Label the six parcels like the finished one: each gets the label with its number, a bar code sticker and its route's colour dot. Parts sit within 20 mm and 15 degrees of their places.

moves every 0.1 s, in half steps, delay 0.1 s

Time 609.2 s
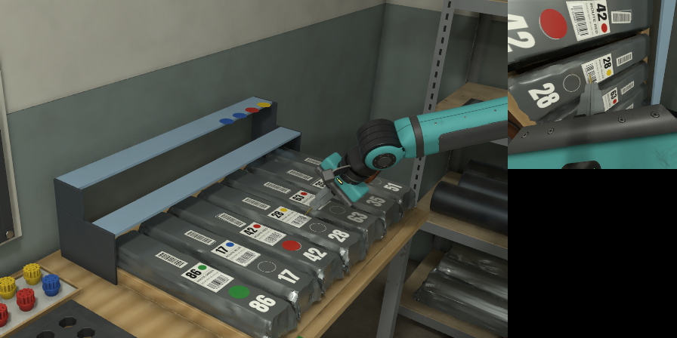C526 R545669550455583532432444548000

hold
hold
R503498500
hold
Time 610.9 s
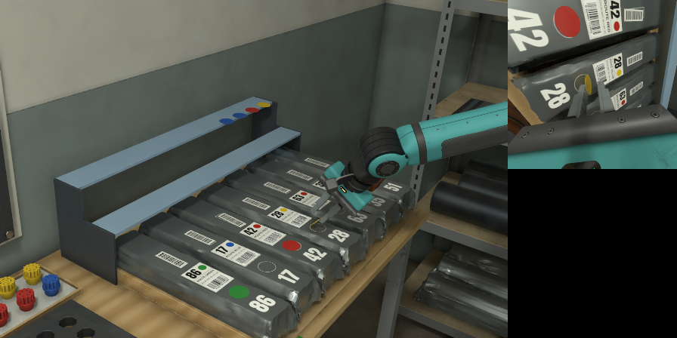C526 R546671550455584531432445548020

R503508500486500480500
R504514498478500467500
R507518495472498459500
R511520494469498457500
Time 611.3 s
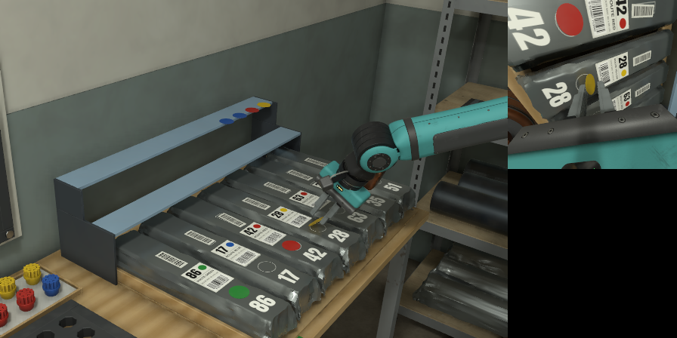C526 R546673550467591524425459552020

R512520492467500455500
R512518492467500455500
R512516492467500455500
R511512494472500462500
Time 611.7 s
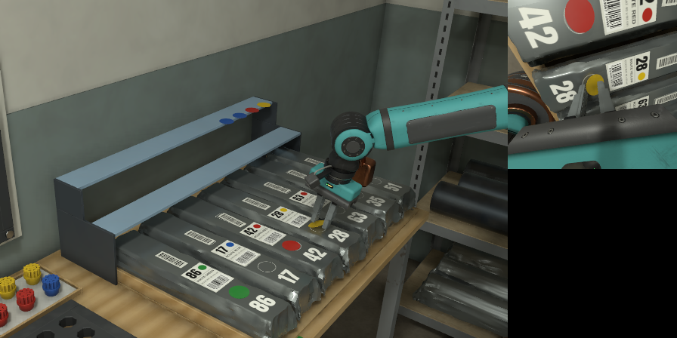C526 R548676549489599508419486557020

hold
R504502498491500486510
R504500498
hold
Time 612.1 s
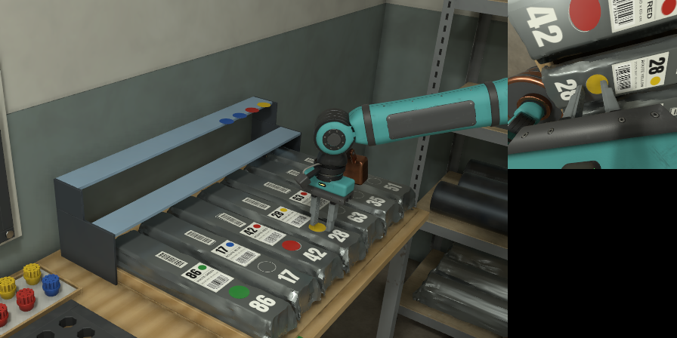C526 R548677548500600500418500558030

hold
R503500500
R504508498498500499500
R504510498497500497500
hold
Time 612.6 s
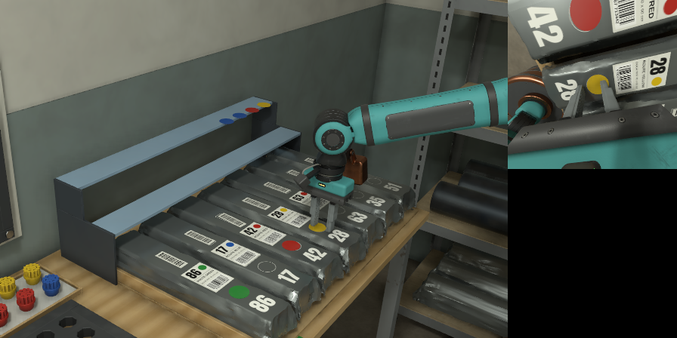C526 R549678548500600500418501558030

hold
R503504500
hold
hold
R497478513506500508500
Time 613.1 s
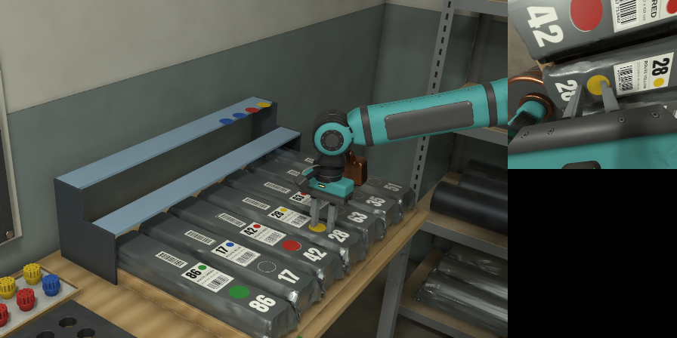C526 R549678548501600499418501558030

R488452532512500516500
R472426563519500524500
R456410589520500528500
R444412610522500530500
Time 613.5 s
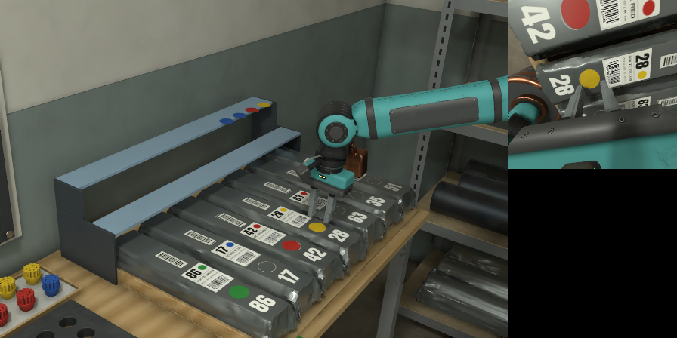C526 R544668557489599507419487557030

R436418622521500531500
R432426629521500531500
R428432634522500533500
R426438634523500531500
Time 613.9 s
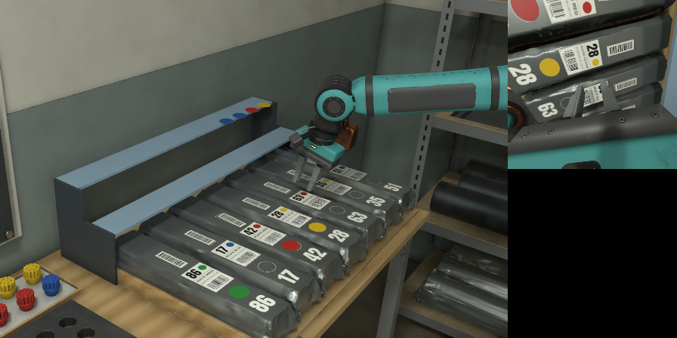C526 R534657576474595517422469554030

R424444636523500531500
R420450637523500531500
R417454637523500531500
R414460635522500533500
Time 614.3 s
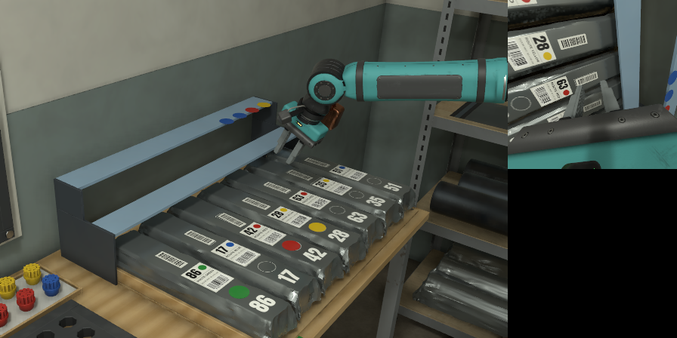C526 R521650596460587528428451550030

R411464635522500533500
R408472632522502533500
R404478631522502533500
R397488628523502531500
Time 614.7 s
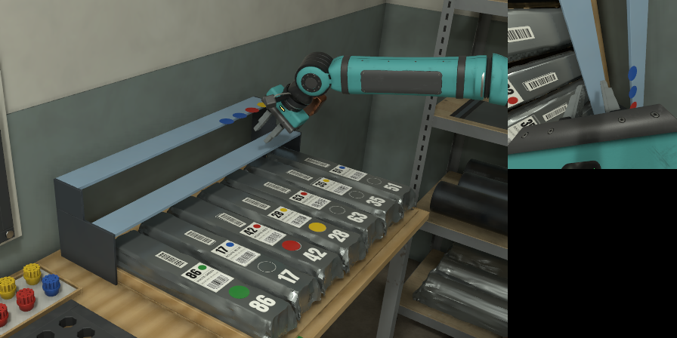C526 R507646616447576537437436544030

R395496621523500531500
R406504599520500528500
R424508575516500524500
R452506543511500518500
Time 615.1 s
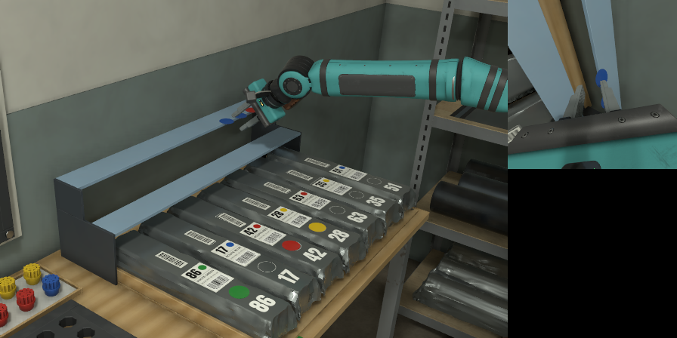C526 R494647631437565544447424537030

R473504522
hold
hold
hold
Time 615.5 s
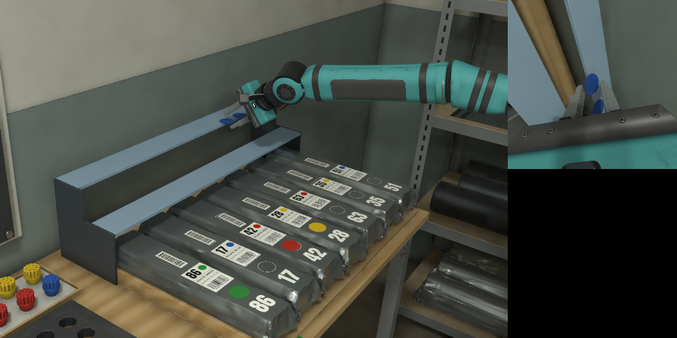C526 R491647633435562545449421536030

R501498498
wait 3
R503498497
hold
hold
R500482497
R500470497500500500470
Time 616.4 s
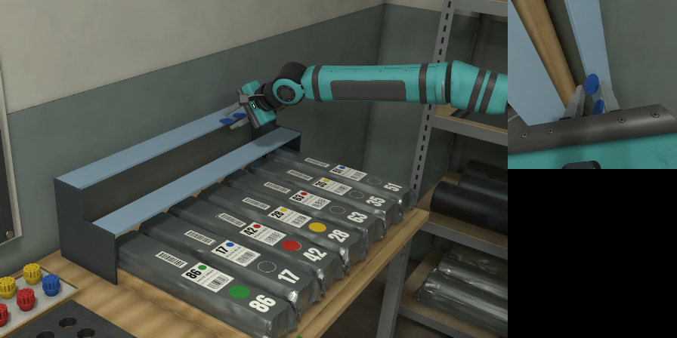C526 R491647633435562545450421536030

R500468497
hold
hold
R500494500
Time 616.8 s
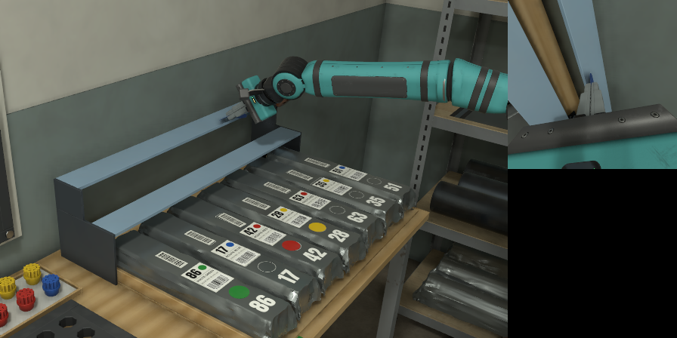C526 R491644632435562545449421536000

R505484497
R512472489
R527472460500500497500
R540482426497500495500
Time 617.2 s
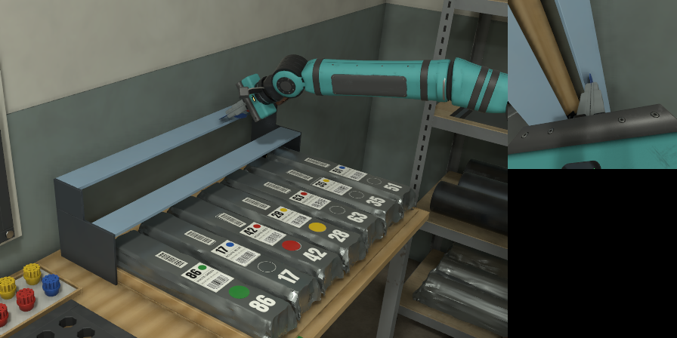C526 R492642632435562545449421536000

R547494392495500493500
R546506368494500492500
R543514357494500492500
R537518352495500490500
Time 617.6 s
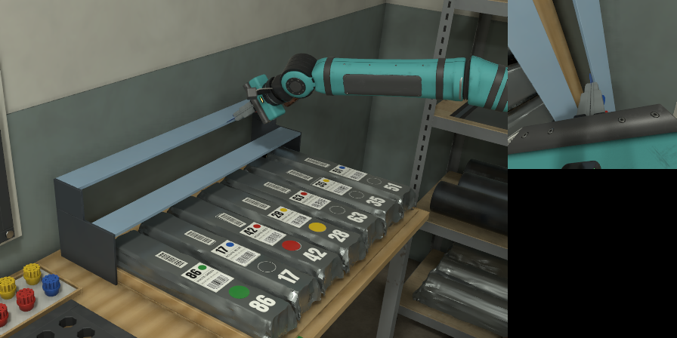C526 R499641614438565543447424538000

R535520350494498489500
R532524350494498489500
R531524349492498491500
R530526351492500491500
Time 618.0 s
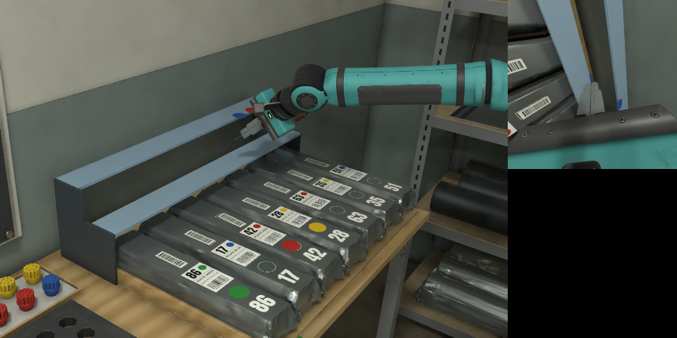C526 R503645591441570541443428539000

R528526349492500491500
R527528351492500491500
R525530349492500491500
R527530351494500492500
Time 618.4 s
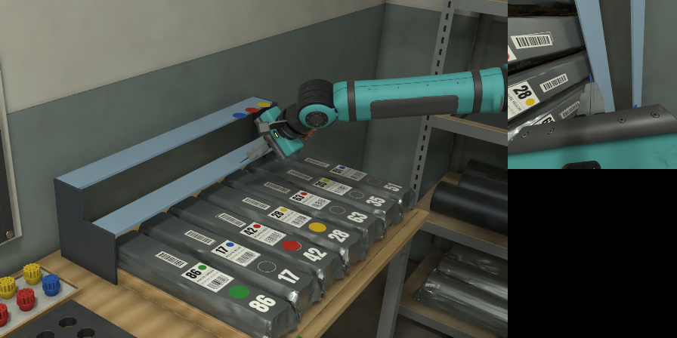C526 R507649569445574539440432542000

R525532349494498492500
R524534351492498491500
R523536352492498491500
R523538352492500491500
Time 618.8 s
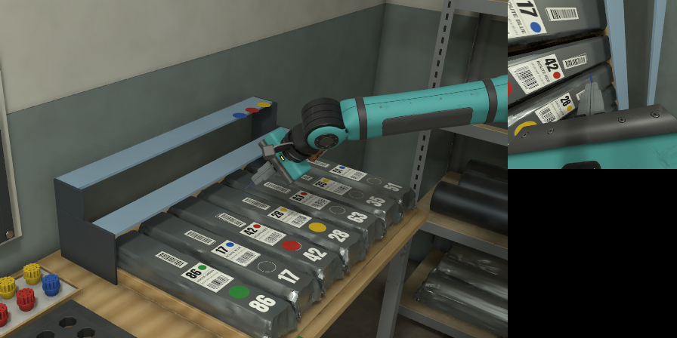C526 R510654549447577537437436544000

R524540354494500489500
R521542354492500491500
R521550357492498491500
R519554365492498491500
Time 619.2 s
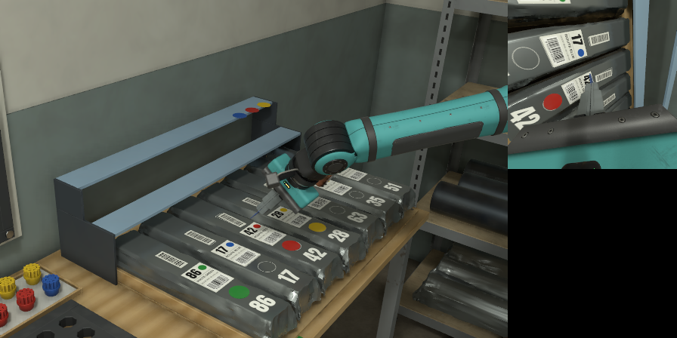C526 R514661524452581534434441546000

R517556390494498492500
R513552421495500493500
R508536454
R506520478497500497500
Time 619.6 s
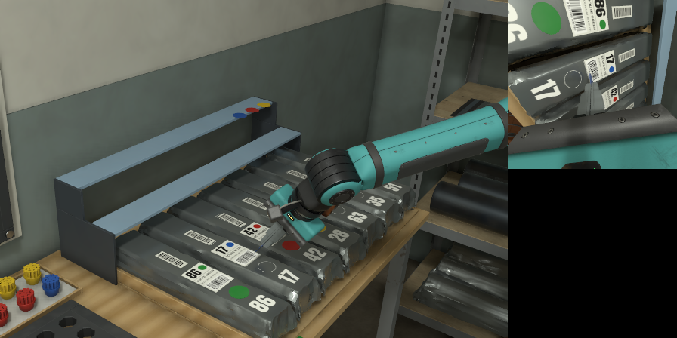C526 R516670509455583532432445547000

hold
hold
hold
hold
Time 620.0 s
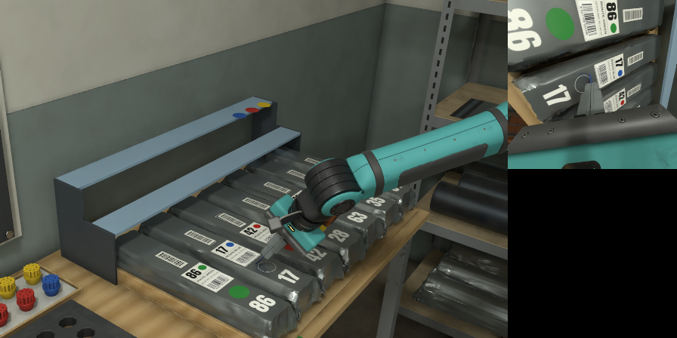C526 R516671508455584531431446548000

hold
hold
R502496504
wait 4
R502498501500500500520
hold
